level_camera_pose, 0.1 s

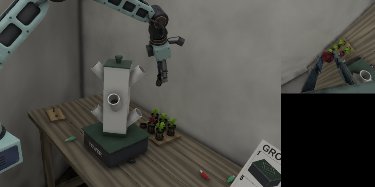R 118 349 1025, 20 88 44, 26 38 -89, 38. Base. Camera 653, 3 40 92, 100 -7 0
R530587506520588544526538411038 B500500500

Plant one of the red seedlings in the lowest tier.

R533587494501585553543548423038
